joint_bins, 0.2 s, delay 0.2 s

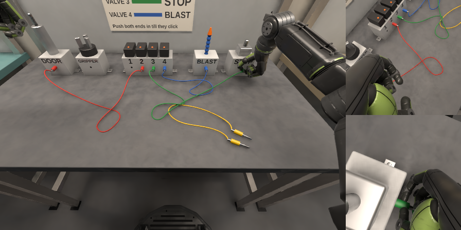R joints 89 35 -73 55 71 -89 120, 666 -302 35, 34 53 -78, -3 -82 -57, 1, tips 15 36 105, 21 58 108, 7 45 62, -10 43 55, -22 42 50. L joints 126 55 -91 60 120 -114 -8, 425 379 264, -45 -10 -89, -76 55 33, 13, tips 17 -27 106, 17 -66 108, 6 -43 74, -10 -41 66, -22 -39 59. Torso joints 307. Base. Head 0 49. Camera 98 2 392, 66 0 -76, 0 -100 0

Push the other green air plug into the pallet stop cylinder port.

128 129 128 129 128 127 128 34 128 124 128 127 133 128 128 128 131 128 127 130 128 127 130 125 136 129 168 133 152 157 34 128 128 128 128 128 128 128 128 128 128 128 128 128 128 128 128 128 128 128 128 128
